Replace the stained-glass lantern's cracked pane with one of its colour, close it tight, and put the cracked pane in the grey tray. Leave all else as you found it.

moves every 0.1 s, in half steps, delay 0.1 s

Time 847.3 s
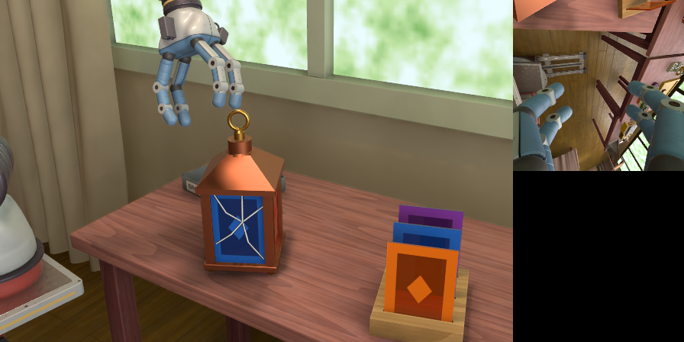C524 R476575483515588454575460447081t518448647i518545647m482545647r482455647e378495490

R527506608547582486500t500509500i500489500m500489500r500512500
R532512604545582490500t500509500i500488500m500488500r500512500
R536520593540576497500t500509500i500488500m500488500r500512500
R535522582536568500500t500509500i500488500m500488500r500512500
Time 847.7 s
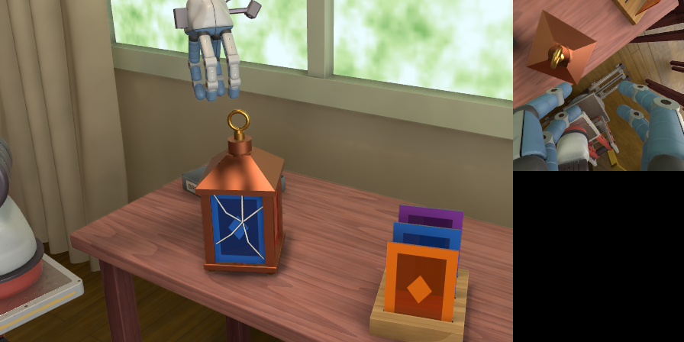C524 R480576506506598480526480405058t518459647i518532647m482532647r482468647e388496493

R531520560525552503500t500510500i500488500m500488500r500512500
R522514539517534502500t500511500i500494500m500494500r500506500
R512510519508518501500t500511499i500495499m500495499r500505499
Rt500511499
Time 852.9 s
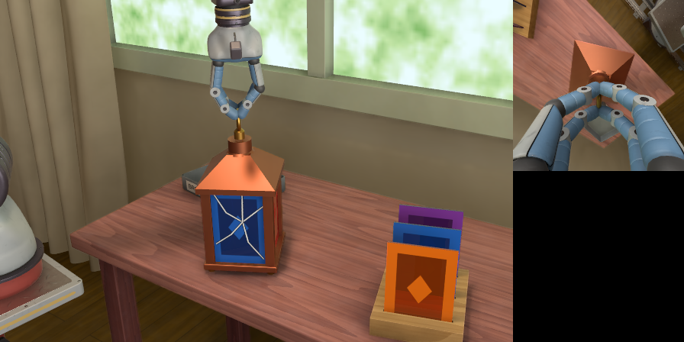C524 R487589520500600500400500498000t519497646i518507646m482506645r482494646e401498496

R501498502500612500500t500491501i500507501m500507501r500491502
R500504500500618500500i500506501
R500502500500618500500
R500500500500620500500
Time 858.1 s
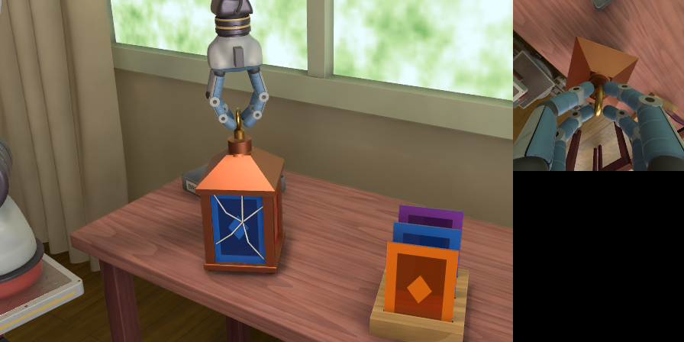C524 R487594520500600500596500529011t519487647i518514647m482513646r482486647e402498496

R500500500500378500500
R498500501500378500500i500498500
R498500501500378500500
R500500500500378500500
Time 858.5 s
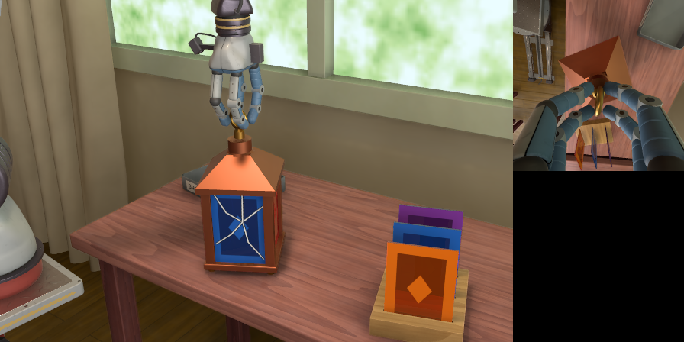C524 R487594520500600500537500593012t519487647i518515647m482513646r482486647e402498497

R500498500500392500500
R500488500500460500500
R500474500500538500500i500498499r500501499
R500470500500590500500
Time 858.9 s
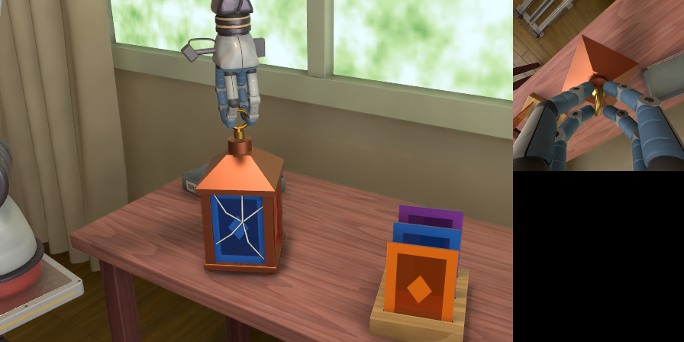C524 R487593520500600500473500596011t519487647i518514647m482513646r482486647e402498496

R500478500500612500500i500500499
R500488500500620500500i500501500
R500494500500620500500
R500498500500620500500
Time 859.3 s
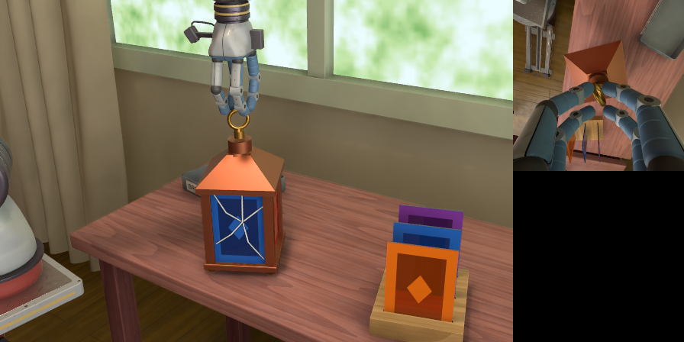C524 R487588520500600500546500589010t519487647i518513646m482513646r482487646e400498496

R500500500500620500500
R500502500500622500500
R500500500500622500500
R500500500500620500500
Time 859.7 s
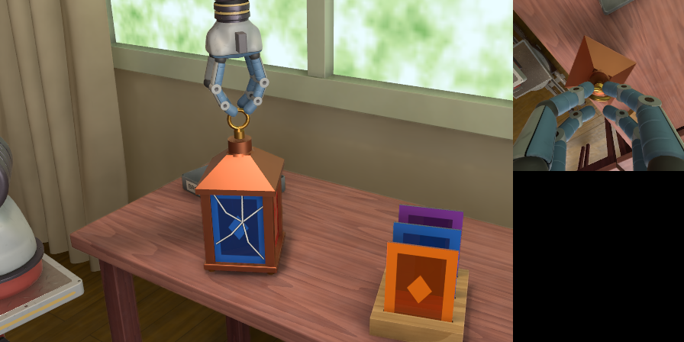C524 R487588520500600500598500520010t519487647i518513646m482513646r482487646e400498496

R500500500500620500500
R500500500500622500500
R500500500500620500500
R500506500500608500500
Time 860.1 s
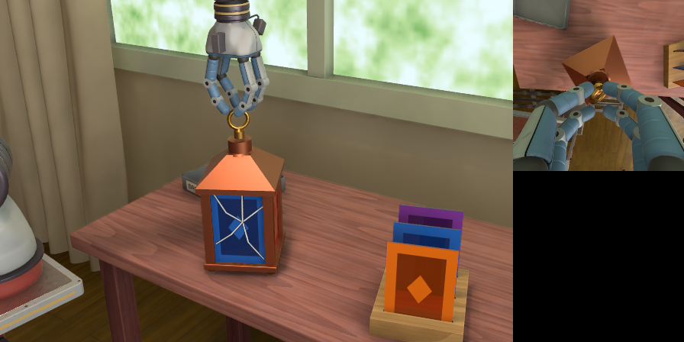C524 R487588520500600500577500437010t519487647i518513646m482513646r482487646e400498496

R500516500500592500500
R500526500500560500500
R500532500500528500500
R500522500500510500500
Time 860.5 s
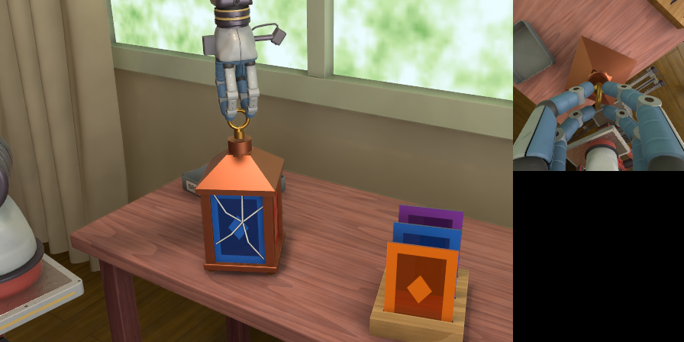C524 R487591520500600500523500403010t519487647i518513646m482513646r482487646e401498496

hold
hold
hold
R500500500500450500500
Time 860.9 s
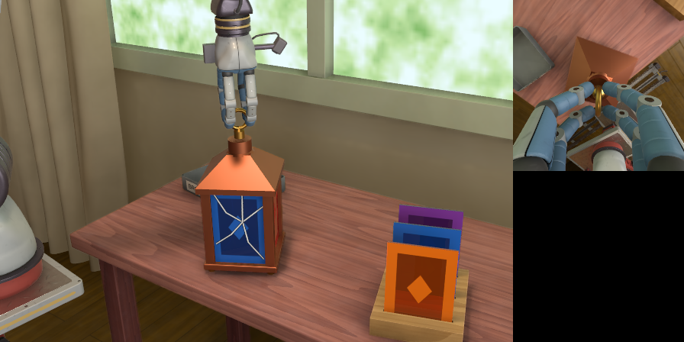C524 R487594520500600500518500402010t519487647i518513646m482513646r482487646e402498496

R500500500500400500500
R500500500500380500500
R500500500500378500500
R500500500500378500500r500500501
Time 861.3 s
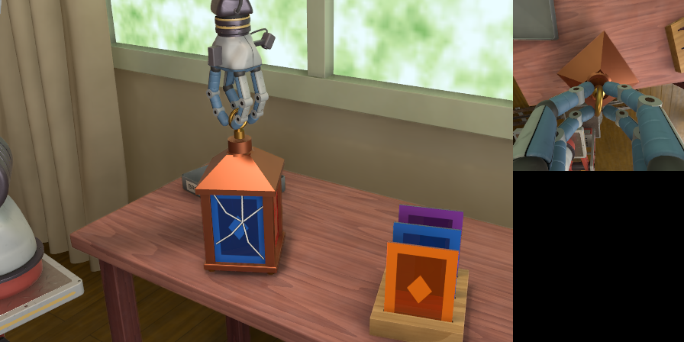C524 R487594520500600500576500436011t519487647i518514646m482513646r482486646e402498496

R500500500500378500500
R500500500500378500500
R500500500500378500500i500499500
R500500500500378500500r500501499
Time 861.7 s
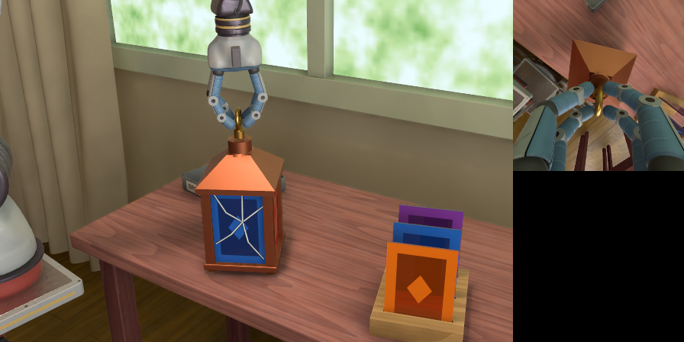C524 R487594520500600500598500520011t519487647i518514647m482513646r482486647e402498496

R500500500500378500500
R500500500500378500500i500498500
R500498500500392500500
R500486500500460500500
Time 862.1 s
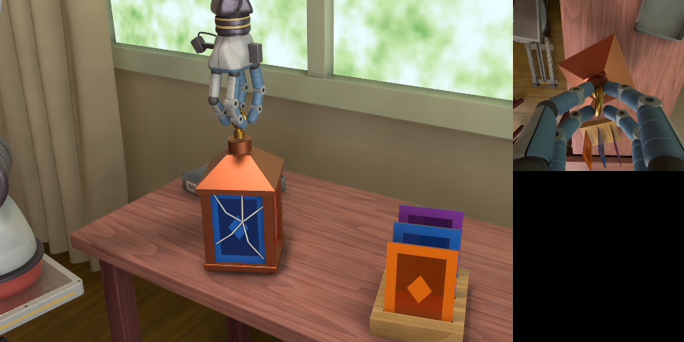C524 R487594520500600500547500588011t519487647i518514647m482513646r482486647e402498496

R500474500500538500500
R500472500500590500500
R500478500500612500500i500500499
R500488500500620500500
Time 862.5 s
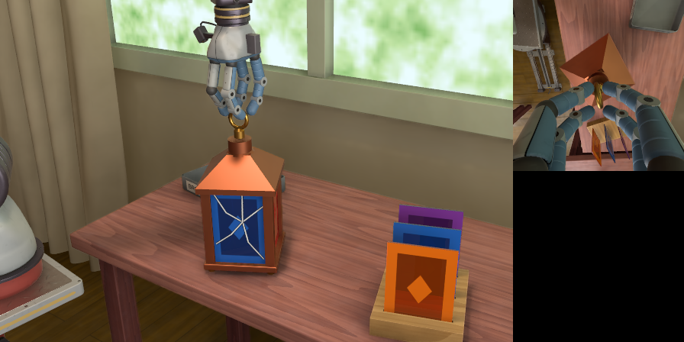C524 R487589520500600500572500569010t519487647i518513647m482513646r482487646e400498496

R500494500500620500500i500501500
R500500500500620500500
R500500500500620500500
R500500500500622500500
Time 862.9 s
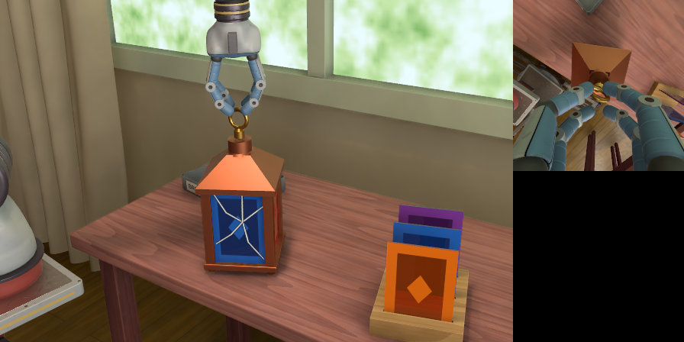C524 R487588520500600500599500488010t519487647i518513646m482513646r482487646e400498496

R500500500500622500500
R500500500500620500500
R500500500500620500500
R500500500500622500500
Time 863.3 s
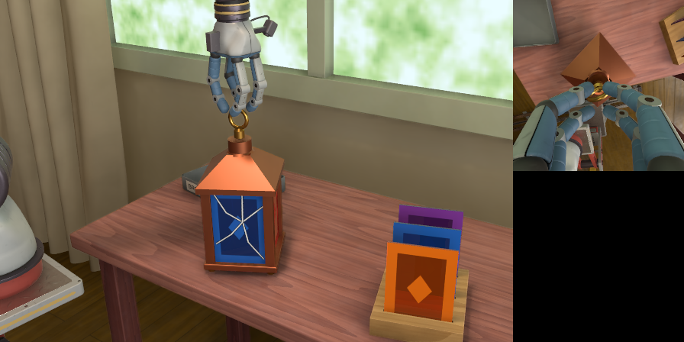C524 R487588520500600500554500416011t519487647i518514647m482513646r482487646e400498496

R500502500500620500500
R500506500500608500500
R500514500500592500500
R500526500500560500500
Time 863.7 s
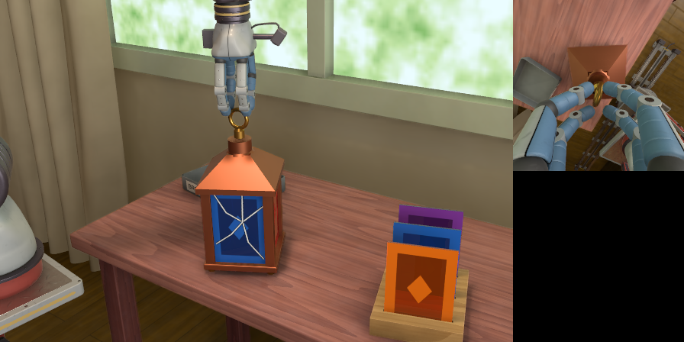C524 R487589520500600500474500403011t519487647i518514647m482513646r482487646e400498496

R500532500500520500500
R500522500500460500500
R500508500500408500500
R500500500500384500500
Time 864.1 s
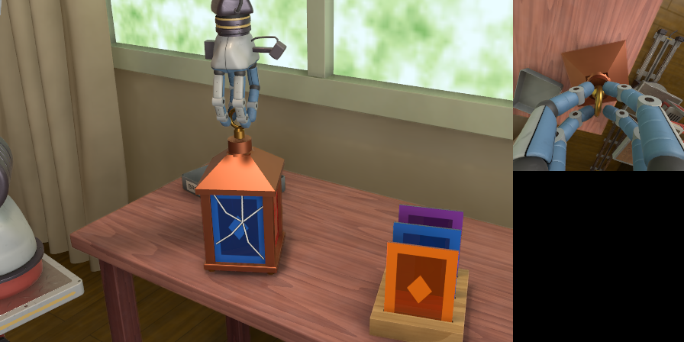C524 R487594520500600500478500403011t519487647i518514647m482513646r482486646e402498496

R500500500500378500500
R500500500500378500500
R500500500500378500500r500501500
R500500500500378500500
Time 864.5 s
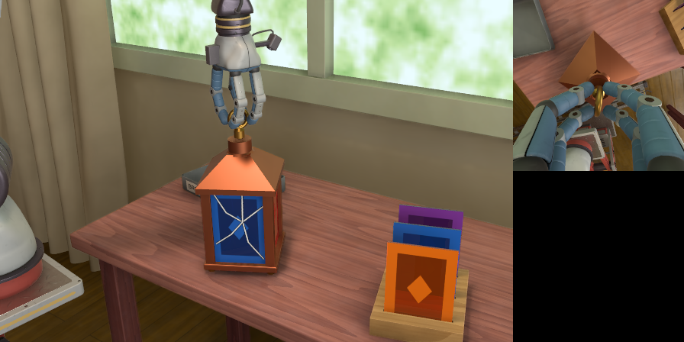C524 R487594520500600500562500421011t519487647i518514647m482513646r482486646e402498497

R500500500500378500500
R500500500502378499500r500501500
R500500500502378499500i500499500
R500500500500378500500
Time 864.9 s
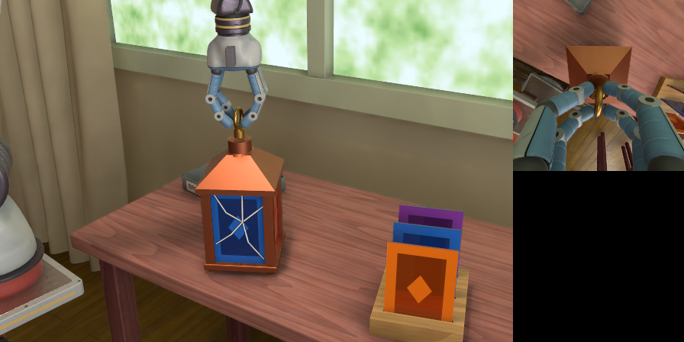C524 R487593520500600500600500499011t519487647i518514647m482513646r482486647e402498496

R500498500500392500500
R500486500500460500500
R500474500500538500500r500502500
R500472500500590500500r500501500
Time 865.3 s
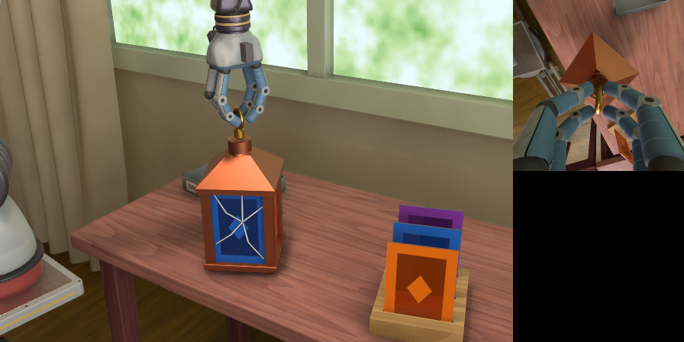C524 R487592520500600500589500546011t519487647i518514647m482513646r482486647e401498496

R500478500500612500500
R500488500500618500500r500499500
R500494500500620500500
R500498500500622500500
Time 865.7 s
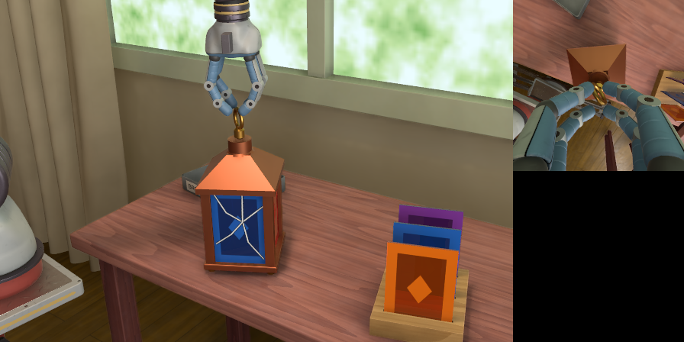C524 R487588520500600500595500468010t519487647i518513647m482513646r482487647e400498496

R500500500500622500500
R500502500500620500500
R500500500500620500500
R500500500500620500500
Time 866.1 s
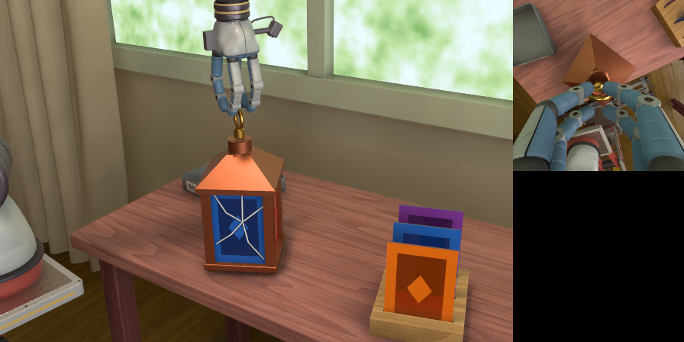C524 R487588520500600500535500406010t519487647i518513647m482513646r482486647e400498496

R500500500500622500500
R500500500500622500500
R500500500500618500500
R500506500500608500500
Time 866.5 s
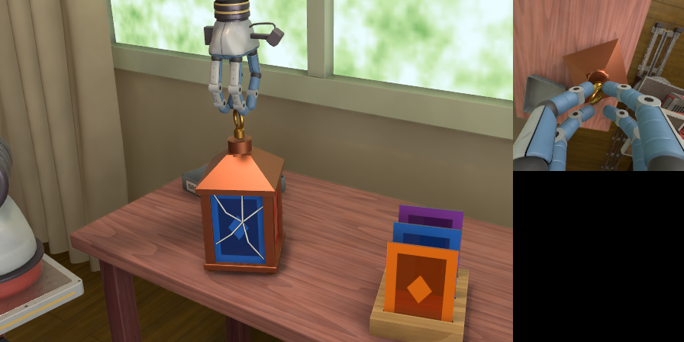C524 R487588520500600500449500414010t519487647i518513647m482513646r482486647e400498496

R500516500500594500500
R500526500500560500500
R500532500500528500500
R500522500
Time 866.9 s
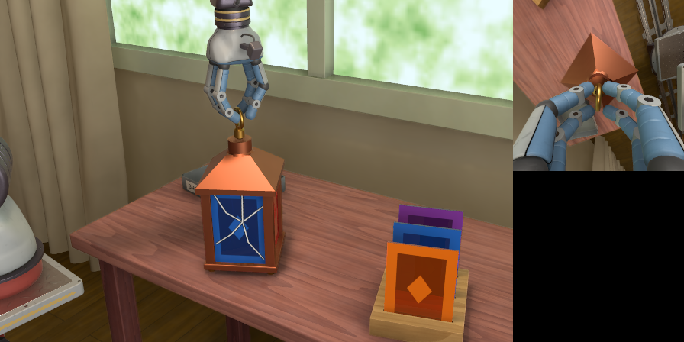C524 R487592520500600500411500455010t519487647i518513647m482513646r482486647e401498496

R500508500500502500500
hold
hold
R500500500500498500500t500504500i500496500m500497500r500504500
R500500500500492500500t500505500i500495500m500496500r500505500
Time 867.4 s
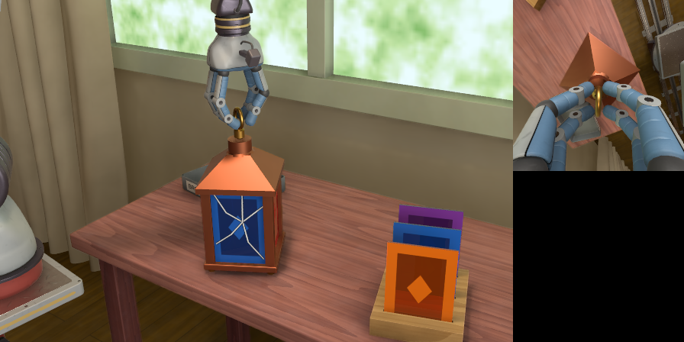C524 R487594520500600500410500457010t519487647i518513647m482513646r482486647e402498496

R500500500500474500500t500505500i500495500m500496500r500505500
R500500500500452500500i500500499m500495500r500500499
R500500500500422500500t500500499i500500499m500495500r500500499
R500500500500396500500t500502499i500496499m500499500r500504499
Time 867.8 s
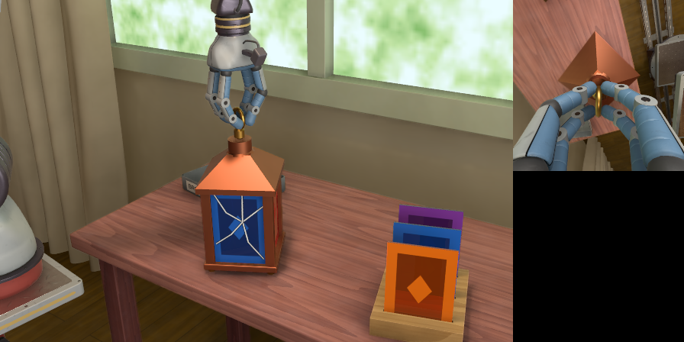C524 R487593520500600500420500440004t519491647i518511647m482510647r482488647e402498496

R500500500500384500500t500504498i500490497m500497498r500510497
R500500500500382500500i500491497r500509497
R500500500500380500500i500493498m500495498
R500500500500380500500i500494498m500495498r500506498
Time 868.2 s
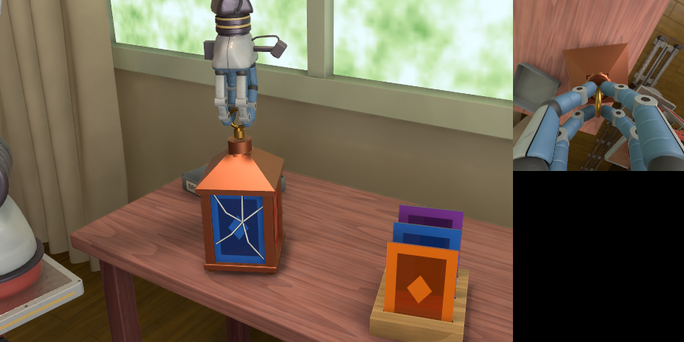C524 R487593520500600500487500401003t519491647i518510647m482509646r482489647e402498496

R500500500500380500500
R499500498500380500500
R499500498500380500500
R500500500500380500500
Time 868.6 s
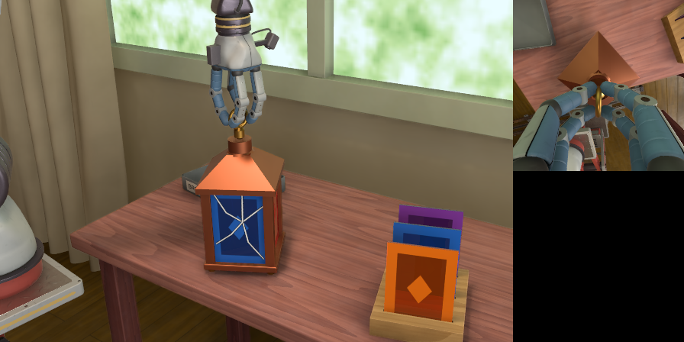C524 R487593520500600500569500427003t519491647i518510647m482509646r482489647e402498497

R500500500500380500500
R499500498500380500500
R499500498500380500500
R500500500500382500500
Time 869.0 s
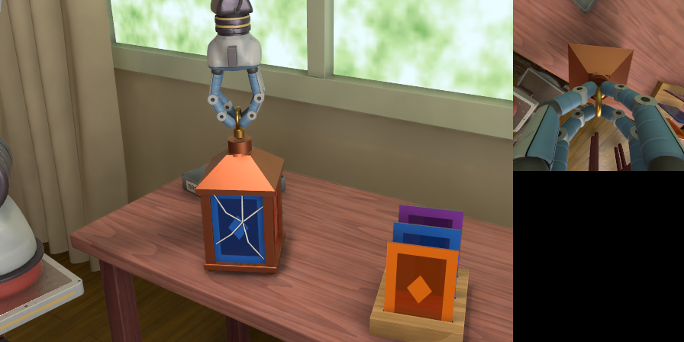C524 R487593520500600500600500506003t519491647i518510647m482509646r482489647e401498496

R500500500500382500500t499504499m500496499
R500500500500380500500
R500500500500380500500
R502500499500380500500
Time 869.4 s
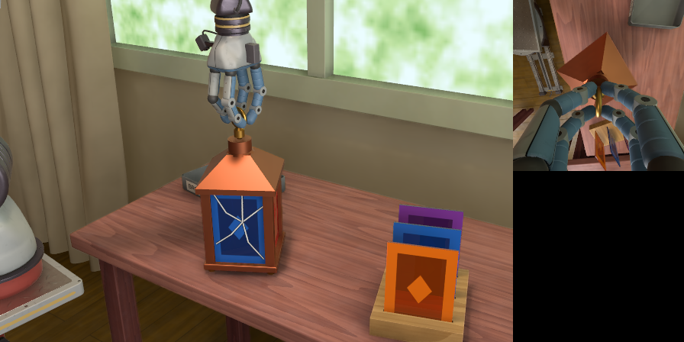C524 R487593520500600500559500581003t518491647i518511647m482509647r482489647e401498496

R502500499500380500500
R500500500500380500500
R500500500500380500500
R500500500500380500500
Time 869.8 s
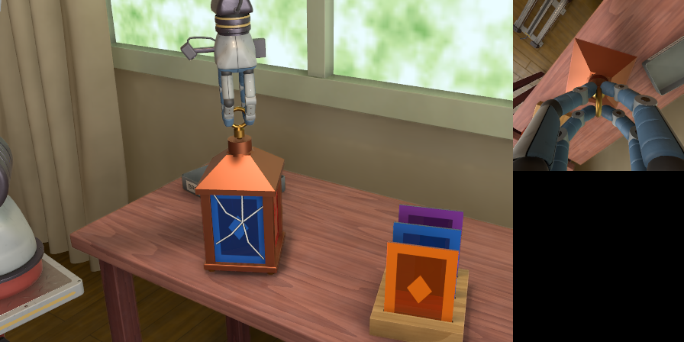C524 R487593520500600500476500597003t518491647i518511647m482509647r482489647e402498496

R500498500500380500500
R500498500500380500500
R500496500500380500500
R500496500502390499500
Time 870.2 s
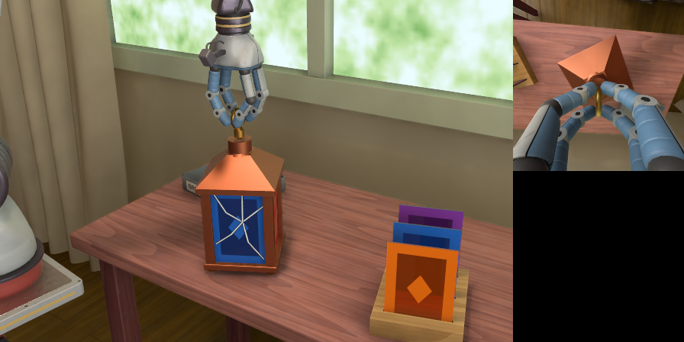C524 R487593520500600500410500543003t518491647i518511647m482509647r482489647e402498496

R500496500502430499500
R500496500500472500500
hold
hold
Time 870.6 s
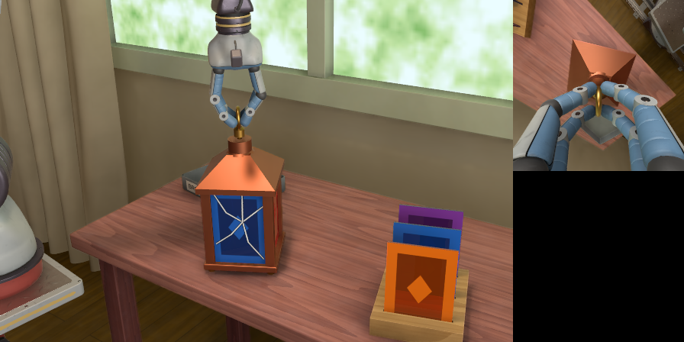C524 R487593520500600500400500491004t518491647i518511647m482509647r482489647e402498496

R500484500500506500500t500504498i500494498m500496498r500505498
R500470500500514500500t500501499i500498499m500499499r500502499
R498466501499542498500t500500499i500501500m500501500r500499500
R498474501500572500500t500499500
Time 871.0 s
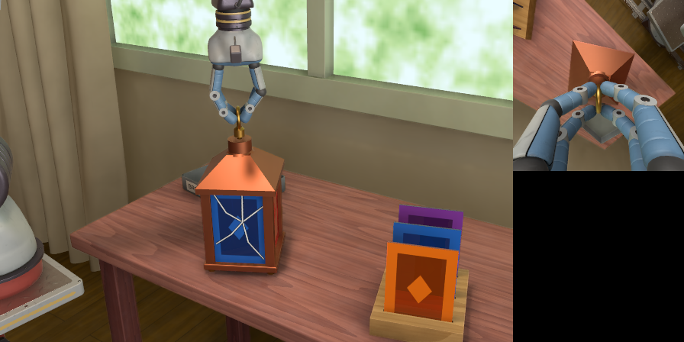C524 R487590520500600500400500495003t518491647i518510647m482510647r482490647e401498496

R500486500500594500500t500498500
R500496500500606500500t500496500i500504500m500503500r500496500
R500502500500612500500t500496500m500504500
R500502500500614500500i500502499r500498499
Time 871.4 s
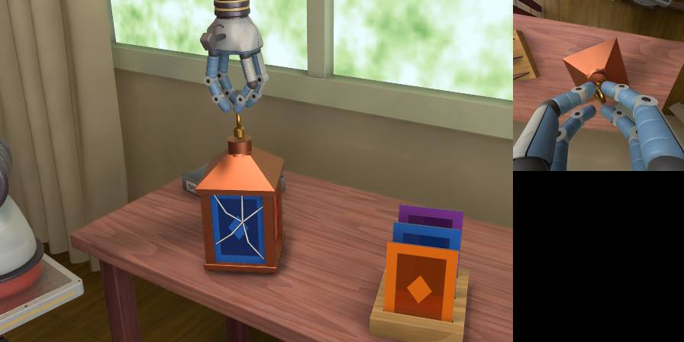C524 R487586520500600500417500555007t518489647i518512647m482511647r482488647e400498496

R500500500500614500500m500502500
R498500501500614500500
R499500498501614502500
R500500500501614502500
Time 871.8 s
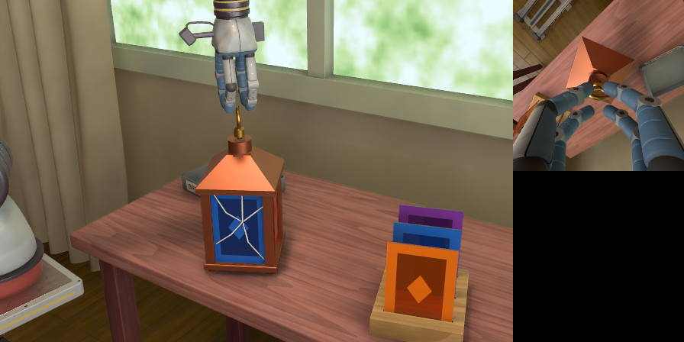C524 R487587520500600500486500599011t518487647i518514646m482514647r482486646e399498496

R500500500500614500500
R500500500498612501500
R500500500500612500500
R500502500500612500500
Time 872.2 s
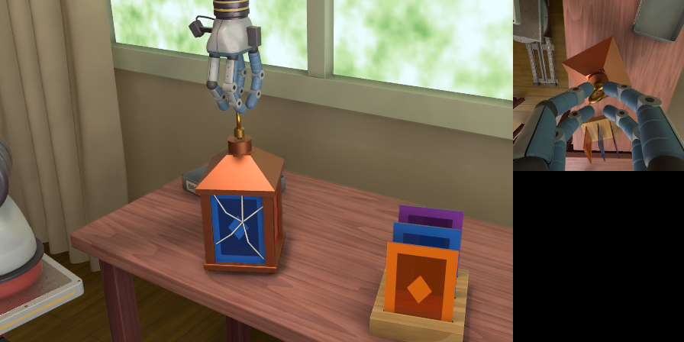C524 R487587520500600500563500577011t518487647i518514646m482514647r482486646e400498496

R498506501500604500500
R500516500500588500500
R500526500500556500500
R500530500500526500500
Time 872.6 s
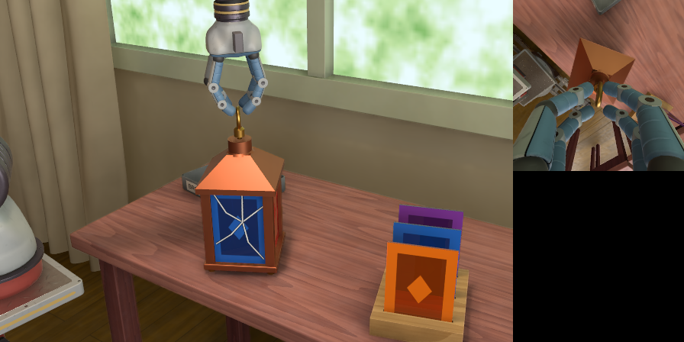C524 R487588520500600500599500514011t518487647i518514646m482514647r482486646e400498496

R500522500500508500500
hold
hold
hold
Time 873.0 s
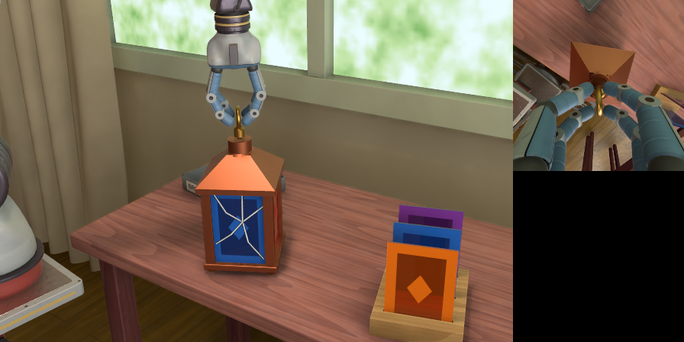C524 R487593520500600500600500502011t518487647i518514646m482514647r482486646e401498496

R502502499500498500500t500504500i500497500m500496500r500503500
R503502500500494500500t500505500i500495500m500494500r500504500
R503502500500478500500t500505500r500504500
R500500500500456500500t501500500i500495500m500494500r500504500
R500500500500428500500t500502499i500497499m500497499r500503499
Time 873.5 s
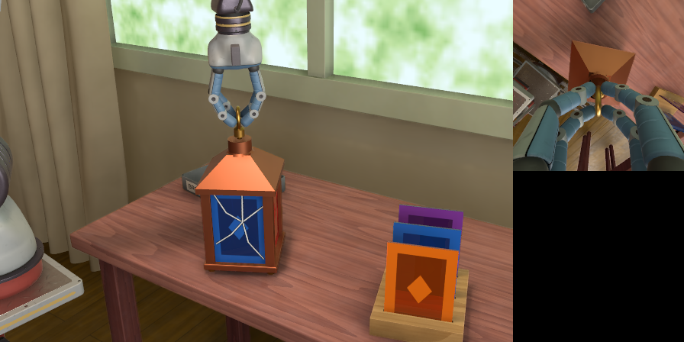C524 R487593520500600500600500509005t518490647i518511647m482510647r482488647e402498496

R500500500500404500500t500504498i500494497m500495497r500506497
R500502500500394500500
R500500500500392500500
R500500500500392500500r500505498
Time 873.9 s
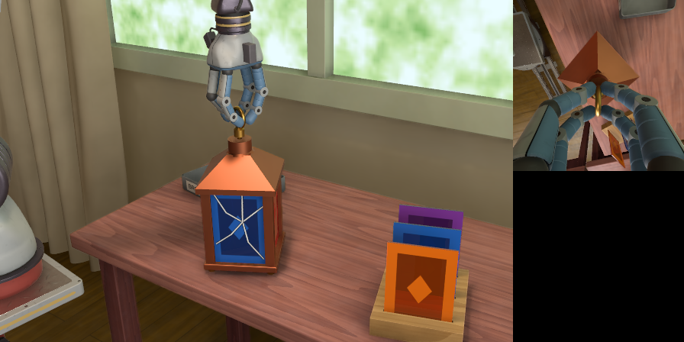C524 R487593520500600500575500567004t518490647i518510647m482509647r482489646e402498496

R500500500500390500500
R500498500500390500500
R500496500500392500500
R500496500500392500500
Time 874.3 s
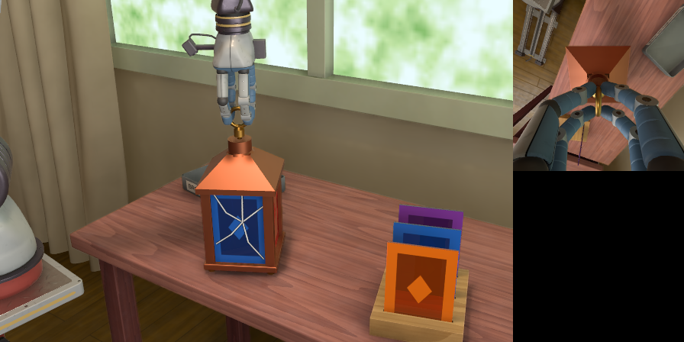C524 R487593520500600500504500600004t518491646i518511646m482509646r482489646e402498496

R502496499500398500500
R502496499500434500500
R500498500
hold
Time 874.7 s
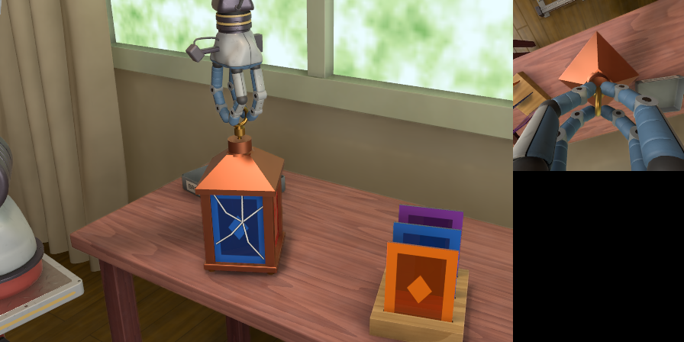C524 R488592520500600500441500581004t518491646i518510646m482509646r482489646e402498496

hold
R503482500500504500500
R509470498500512500500
R529478495500536500500
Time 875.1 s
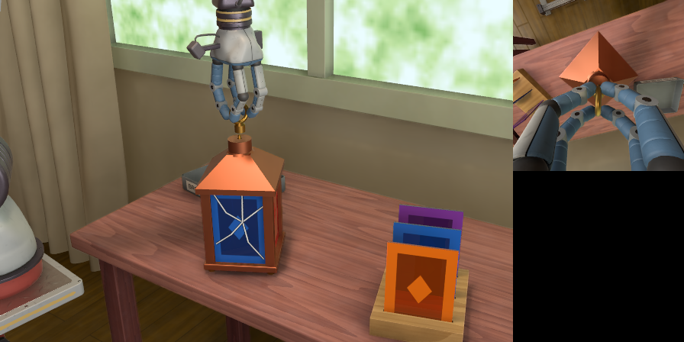C524 R488590520500600500441500581004t518491646i518510646m482509646r482489646e401498496

R552498495500564500500
R568520493500584500500
R575538490500592500500
R577558491500592500500
